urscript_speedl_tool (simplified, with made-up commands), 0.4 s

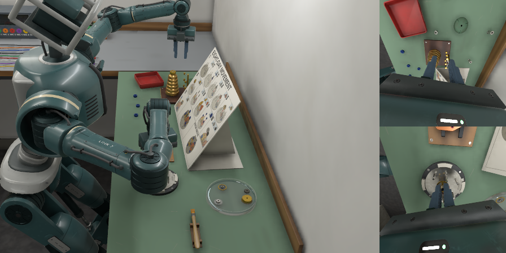R -58 876 1105, 0 100 0, 92 1 39, 8. L 1 762 1706, 1 100 -1, 100 -1 -7, 30. Base. Camera 935, 3 55 84, 100 -5 0

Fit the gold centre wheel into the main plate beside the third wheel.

right: speedl(in_tool([0.000, -0.002, 0.024, 0.00, 0.00, 0.00]), a=5)
right: rq_move(255)
left: speedl(in_tool([0.000, 0.000, 0.000, 0.00, 0.00, 0.00]), a=5)
left: rq_move(186)
set_base([0.000, 0.000, 0.000])
